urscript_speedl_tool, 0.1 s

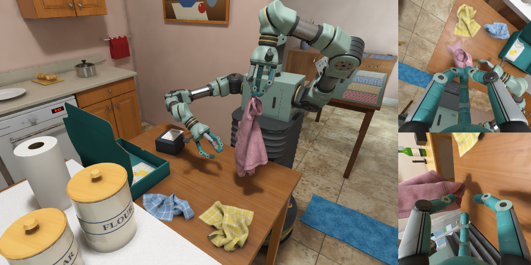R 68 575 838, 65 56 -51, -8 72 69, 40, tips 0 -28 147, 24 14 147, -24 14 146. L 195 279 764, -16 97 -21, -91 -22 -35, 0, tips 0 8 147, 4 -6 148, -6 -5 147. Base. Camera 710, -1 50 87, 100 1 0

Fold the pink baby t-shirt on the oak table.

speedl(in_tool([0.003, -0.021, 0.115, 0.05, -0.07, 0.04]), a=5) # right
rq_move(183) # right
set_thumb([0.000, 0.000, 0.000]) # right
set_index([0.000, 0.000, 0.000]) # right
set_middle([0.000, 0.000, 0.000]) # right
speedl(in_tool([0.000, 0.000, 0.000, 0.00, 0.00, 0.00]), a=5) # left
rq_move(171) # left
set_thumb([0.000, 0.000, 0.000]) # left
set_index([0.000, 0.000, 0.000]) # left
set_middle([0.000, 0.000, 0.000]) # left
set_base([0.000, 0.000, 0.00])
